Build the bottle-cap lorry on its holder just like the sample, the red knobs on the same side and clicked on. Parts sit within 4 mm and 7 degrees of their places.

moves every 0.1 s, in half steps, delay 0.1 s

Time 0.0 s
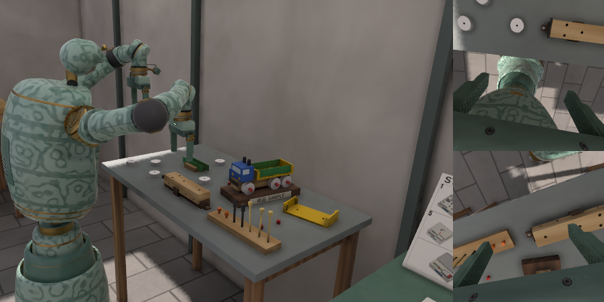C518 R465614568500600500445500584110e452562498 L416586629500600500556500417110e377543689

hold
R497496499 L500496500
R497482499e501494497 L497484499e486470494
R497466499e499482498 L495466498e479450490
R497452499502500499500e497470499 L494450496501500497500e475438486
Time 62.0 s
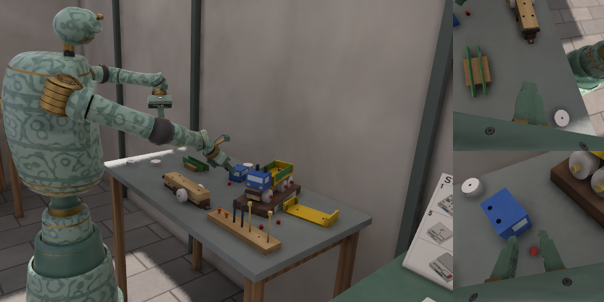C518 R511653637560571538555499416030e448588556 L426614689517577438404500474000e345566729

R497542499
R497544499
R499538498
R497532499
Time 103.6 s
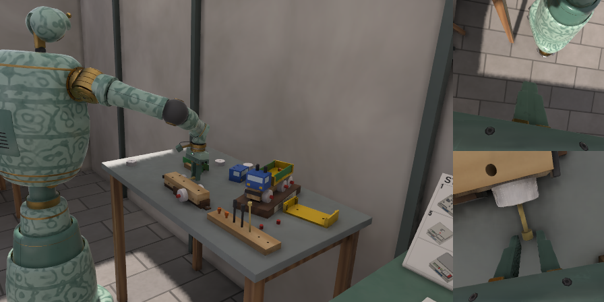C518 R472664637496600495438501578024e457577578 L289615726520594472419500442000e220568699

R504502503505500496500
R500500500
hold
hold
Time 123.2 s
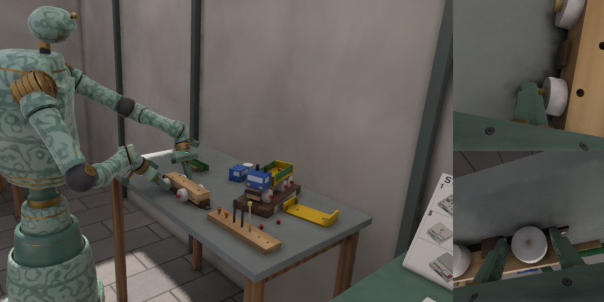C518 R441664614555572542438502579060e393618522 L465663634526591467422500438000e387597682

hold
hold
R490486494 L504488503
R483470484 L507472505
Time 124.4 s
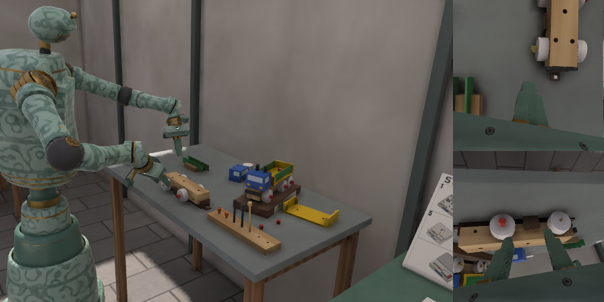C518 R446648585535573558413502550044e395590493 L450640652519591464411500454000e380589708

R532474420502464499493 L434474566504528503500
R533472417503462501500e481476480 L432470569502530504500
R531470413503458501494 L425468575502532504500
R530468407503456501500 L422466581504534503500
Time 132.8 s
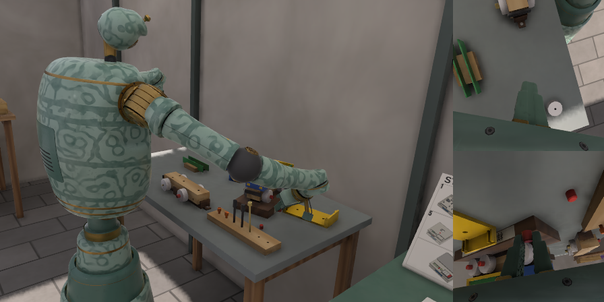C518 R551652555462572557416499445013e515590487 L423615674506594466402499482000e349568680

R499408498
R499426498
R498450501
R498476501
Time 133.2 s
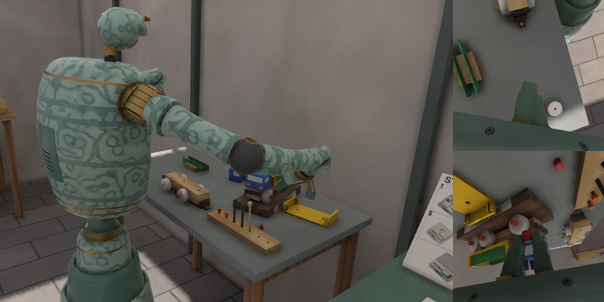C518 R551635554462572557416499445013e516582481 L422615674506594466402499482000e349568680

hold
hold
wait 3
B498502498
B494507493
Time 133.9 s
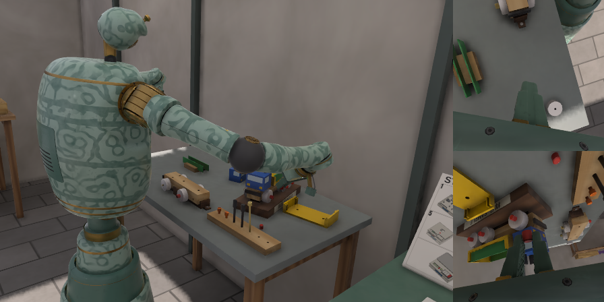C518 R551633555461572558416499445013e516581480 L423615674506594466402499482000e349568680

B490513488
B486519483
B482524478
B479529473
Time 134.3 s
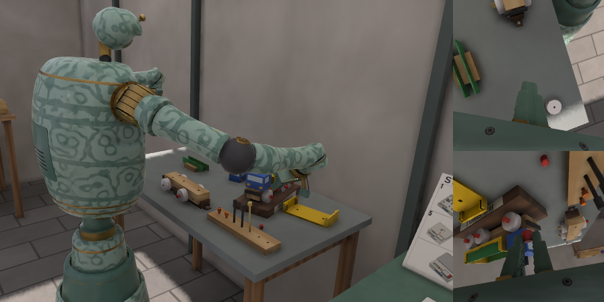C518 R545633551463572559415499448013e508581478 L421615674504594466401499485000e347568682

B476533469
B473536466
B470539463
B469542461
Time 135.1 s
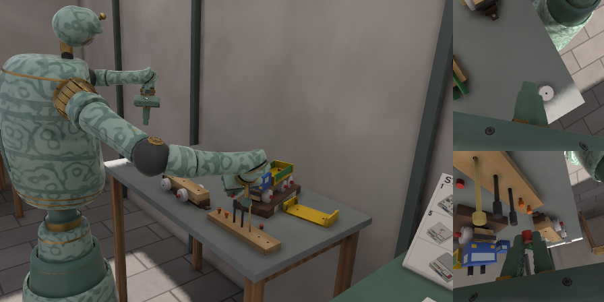C518 R506633534476572565406499466013e455581469 L408615679498594466400499505000e338568702

B469541462
B471539464
B473536466
B476532470
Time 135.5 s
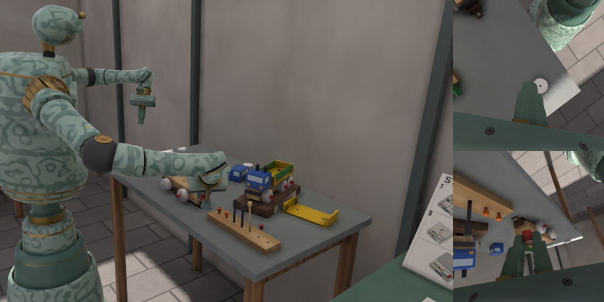C518 R483633527483572567403499476013e424581469 L402615683494594466401500516000e335568713

B480527475
B483523479
R502502499 B487518484
B491512489
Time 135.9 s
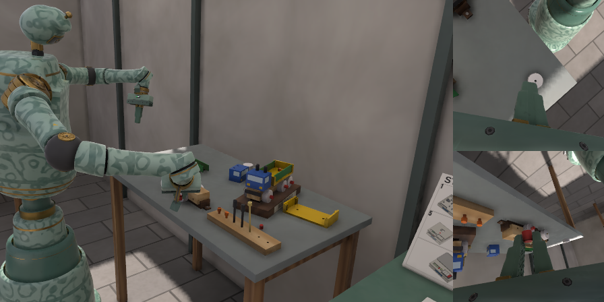C518 R466633525489572568401499484013e404581471 L398615686491594467403500524000e333568721

B495506494
hold
hold
hold
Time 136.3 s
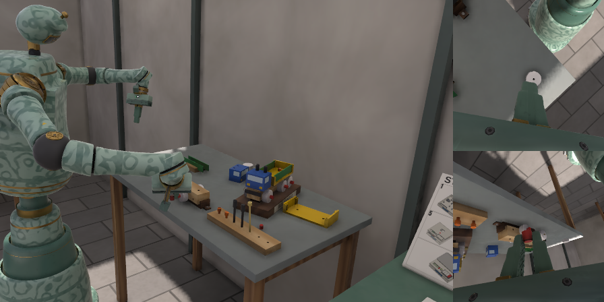C518 R462633524490572568401499486013e398581472 L397615687491594467403500526000e333568724

hold
R491504513495492498500 L513508489500496500500
R485510529487482497500 L531514476500490500500
R478516546478470495500 L552524461498482501500
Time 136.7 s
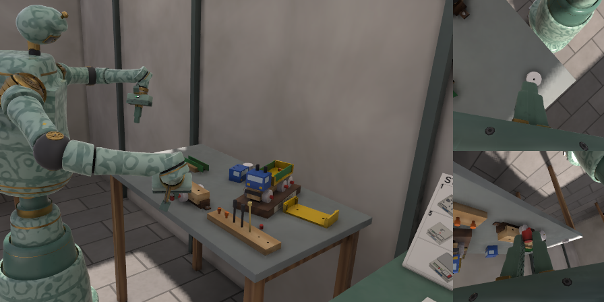C518 R461633525489573567401499484013e399581472 L398616686491594467403500525000e334569723

R472520556471460492500 L568532449497476499500
R466520563467454487500 L581538438497470499500
R468520562465452484500 L586538431497464499500
R472520561468450480500 L588540430497462499500
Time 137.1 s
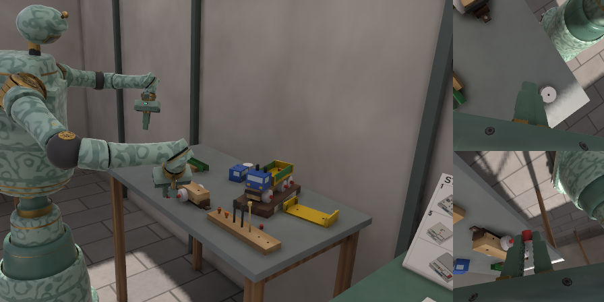C518 R456637536478585548409500459013e404582478 L411622676496593465400499509000e346574719

R474518560470450479500 L591540431496462497500
R475516559472450476500 L591540431496460497500
R477516558473450473500 L591540431496460497500
R479516557476450469500 L592540433496460497500
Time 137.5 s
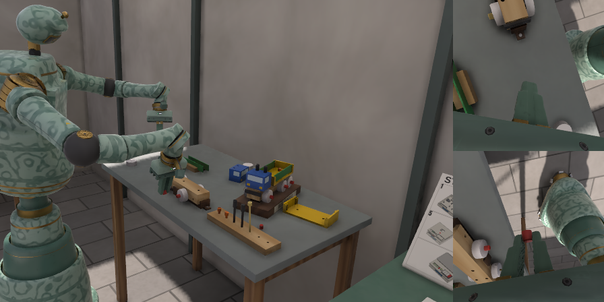C518 R451641548480596520429500429013e411583487 L430630662505593463402499482000e361581710

R482516558480450468500 L593540432496460495500
R483514560481450467500 L592540433497460495500
R482514562485450465500 L590540434497462495500
R482512562489450463500 L584536439498466496500
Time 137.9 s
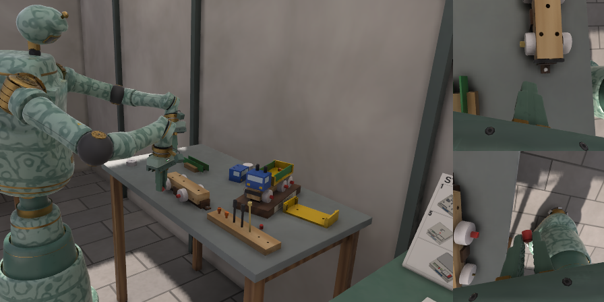C518 R447644561499600500460499408013e416586497 L450638648517592464410499456000e374586697

R483512564493448463500 L574532446498472496500
R483512566497450462500 L554522460498480496500
R483512569499450462500 L534514474500488496500
R481510574504450462500 L517506489501494497500
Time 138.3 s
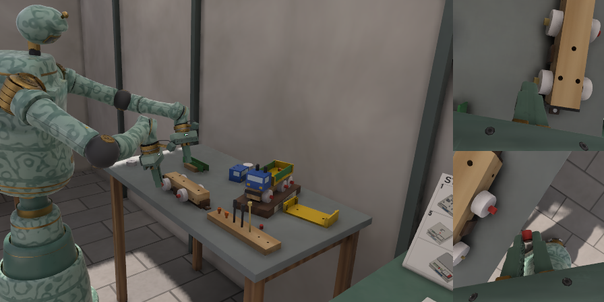C518 R444646574526597498496499400013e417591505 L465645637524591466420499439000e384589681

R480510577506450462500 L507504496
R478512578510450462500
R477512580514450464500
R474510579515452468500
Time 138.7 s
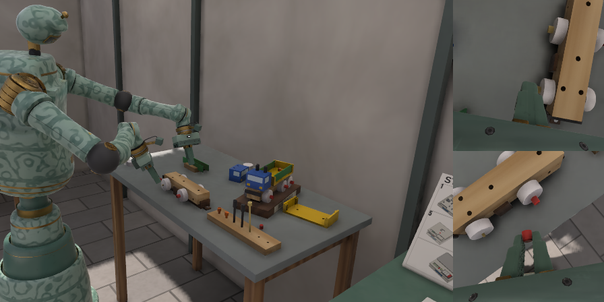C518 R440648590548586515531499405013e415598510 L467646636526591467422500437000e386589679

R475508577515458472500
R478508560514468480500
R486508540509478487500
R492506520506488495500
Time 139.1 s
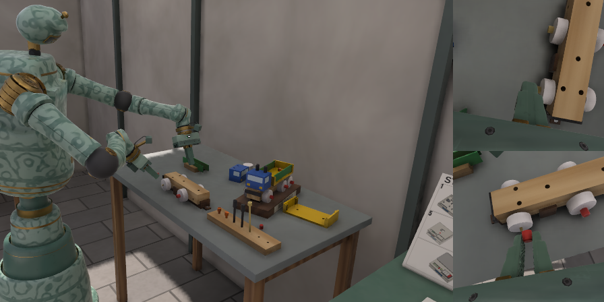C518 R435649606556573539558498419013e413603513 L467646636526591467422500437000e386589679

hold
hold
hold
hold
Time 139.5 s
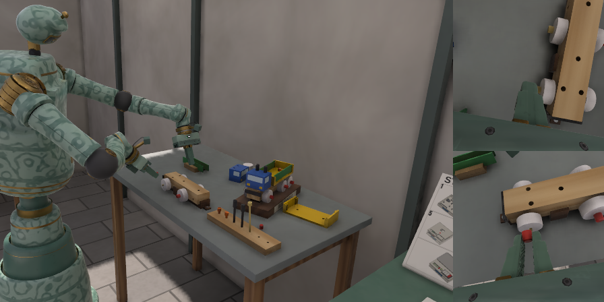C518 R434650608556571544562499422013e413603513 L467646636526591467422500437000e386589679

R501520502 L497514499
R503538501 L497530499
R503552501499500498500 L497550499
R504554500 L497560499
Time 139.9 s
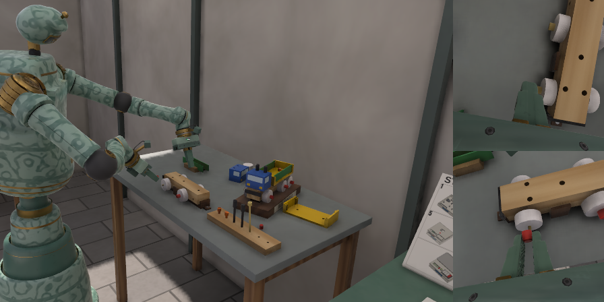C518 R434655608556571543562499422013e412604514 L467650636526591467422500437000e385590678

R504546503 L496556495
R504534503 L496546495
R502518504 L494534496
L493526495
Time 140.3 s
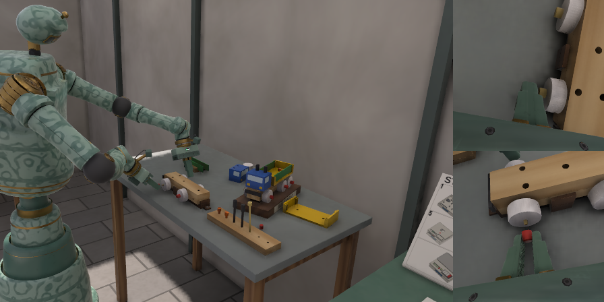C518 R436663609556571543562498422013e410607515 L466661635526591467422500437000e385595674

L496514497
hold
L500502500
hold
R500502500
R503502501 L497500499
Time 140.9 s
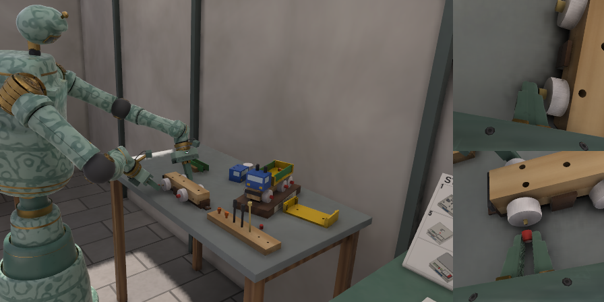C518 R435664609556571543562498422013e410608516 L466663635526591467422500437000e384597673

R506502504 L496500497
R510502506 L495502498500498500500
R511502508
R510502506
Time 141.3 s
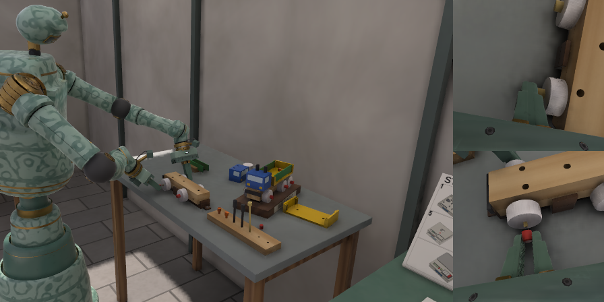C518 R437664610556571543562498422013e410607517 L465663635526591468422500437000e384597673

R508500507 L499500498
R508500507
R508500507
R507502505 L496502497
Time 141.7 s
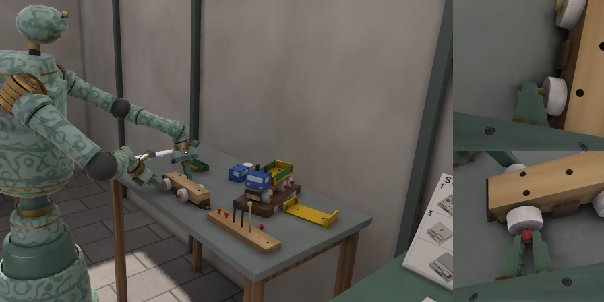C518 R439664611556570543562498422013e411607518 L465663634526591468423500437000e384597674

R507502505
R508502507 L496502495
R512500510 L493502495
R514500511 L492504493
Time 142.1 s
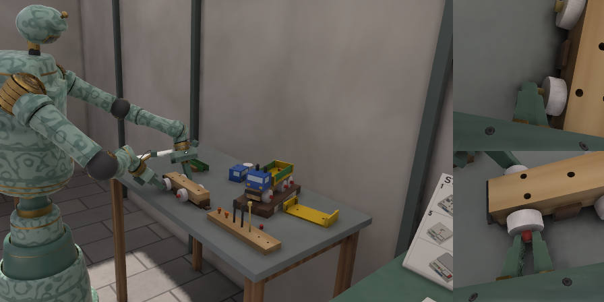C518 R440664612556571543562498422013e412607519 L465663634527591468423501436000e384597674

L491504491498502501500
hold
hold
R511498508
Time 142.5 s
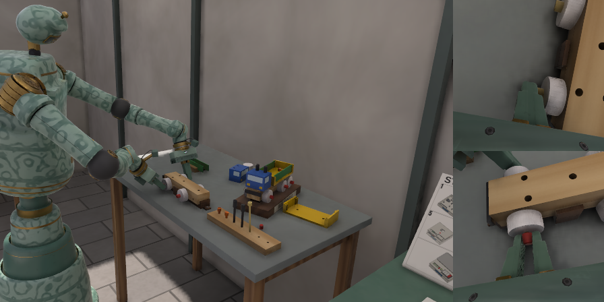C518 R440664613555571543562498422013e412606520 L465663635528591468423501436000e383597675

R513498509 L488504490
hold
hold
R509500505 L495504494
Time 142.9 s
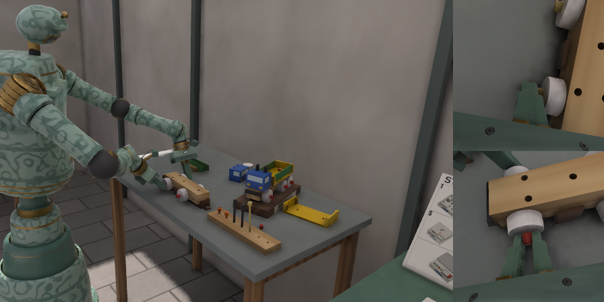C518 R440664613555572543562499422013e412606520 L465663635528591469423502436000e383597675

R504500500 L499504498
R501500497 L504504500
R496500495 L507504505
R492500493 L507502505
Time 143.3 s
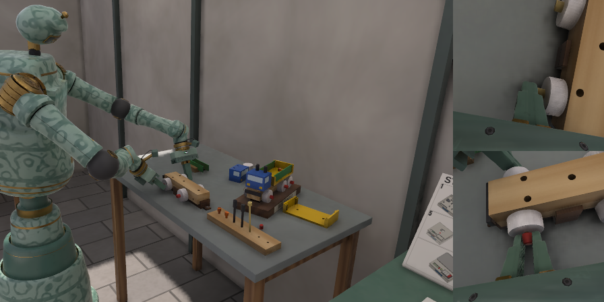C518 R440664613556571543562498422013e412606520 L466663635527591467422500437000e384597674

R489500492
hold
L498500501
hold
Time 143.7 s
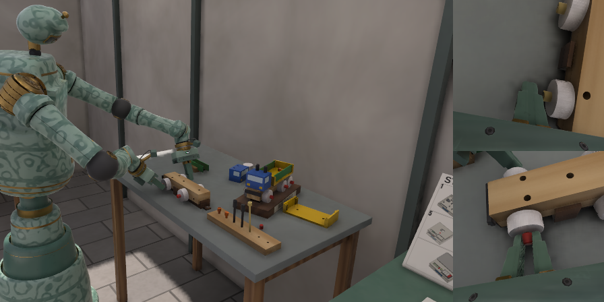C518 R440664612556570543562498422013e411607519 L466663635526591467422500437000e384597672

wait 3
L497500499
hold
L497500499
hold
hold
R496502497
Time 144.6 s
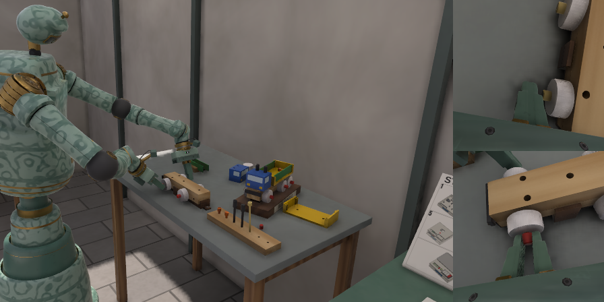C518 R440664612556570543562498422013e411607519 L466663635526591467422500437000e384597673

R497502499
hold
R497502499500502500513
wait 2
R499500498
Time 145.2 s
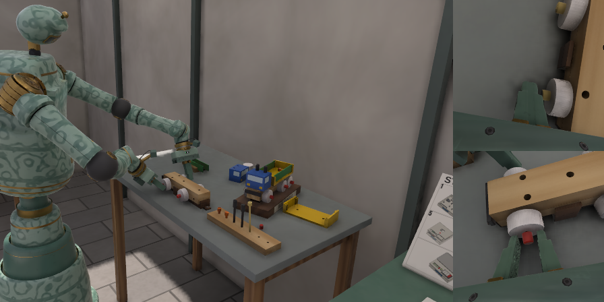C518 R439664612556570543562498421026e411607519 L466663635526591467422500437000e384597673

hold
hold
R492484493 L504486503
R484468481 L505470506e506480513
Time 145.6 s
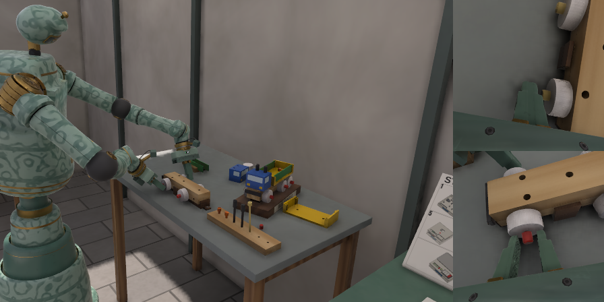C518 R439664612557570543562498421026e411607519 L466663635526591467422500437000e384597673

R493452459505498493500 L505440506
R511446437512498483500e497472421 L495420509500502500500
R535446416520498472500 L465422528501512502500
R550450406525496465497 L432438551501524502500
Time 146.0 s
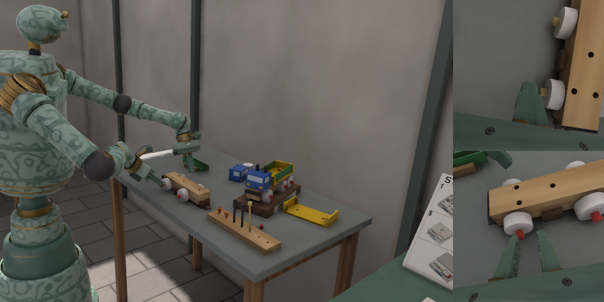C518 R439655604560566546562498422026e411603509 L467652637527591467422500437000e385591678

R558452400527496460500 L410448566502532504500
R558452400529496459500 L403454570502536504500
R554454406526496463500 L401458571504540503500
R545462415522496467500e455478435 L401460571504542503500
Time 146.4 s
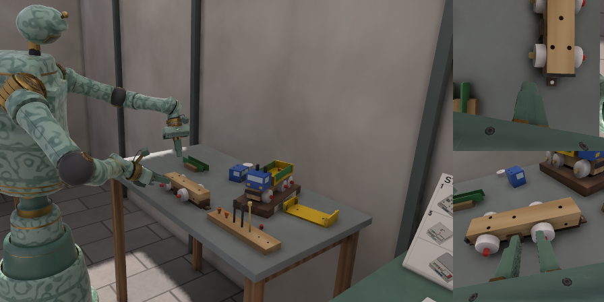C518 R450644584572539557563497423023e403597486 L450640649519591464411500454000e374587697

R534472437515496477500 L401458571504542503500
R522482458510496484500 L401456571504542503500
R511492477 L401458571504542503500
R503498492503500496500 L402458573504542503500
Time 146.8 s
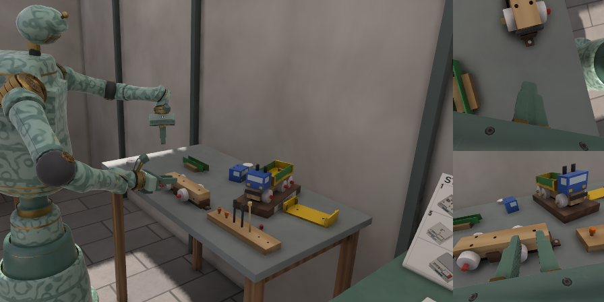C518 R457637571575519563565495424023e396594476 L430631663508593463402501481000e360582711

L400458574504540503500
R500502500 L402458573504538503500
L408462567504536503500
L420464559504530503500
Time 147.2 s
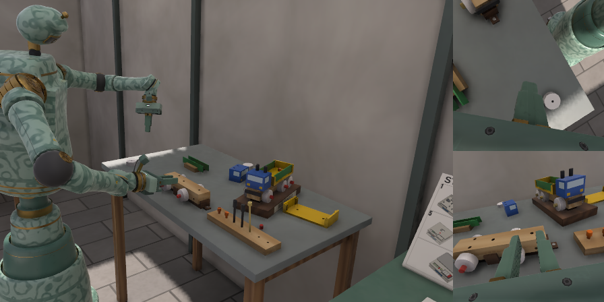C518 R458637570575517564565494424023e395594475 L410622677497594465400501509000e343574720

L440474545501522502500
L460484531501514502500
L478494515
hold
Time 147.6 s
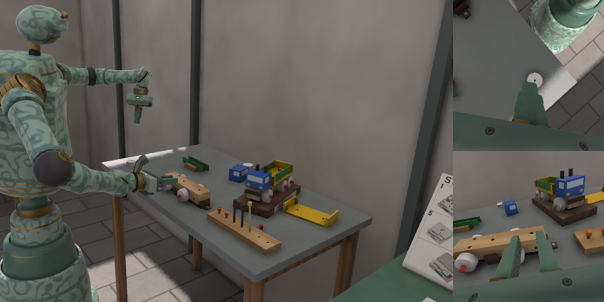C518 R458637570575517564565494424023e395594475 L397616687491594467403500525000e332569724

L498500501
hold
hold
B502497500
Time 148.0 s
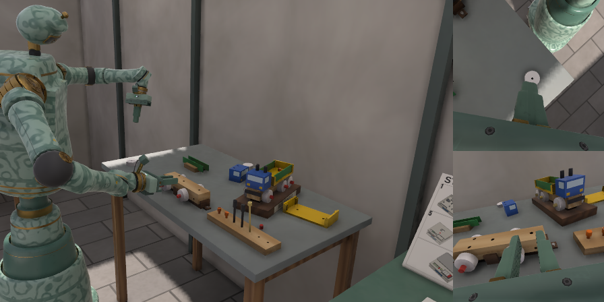C518 R458637570575517563565494424023e395594475 L396615687491594467403499526000e332569724

B506492500
B510485500
B514479500
B518473500
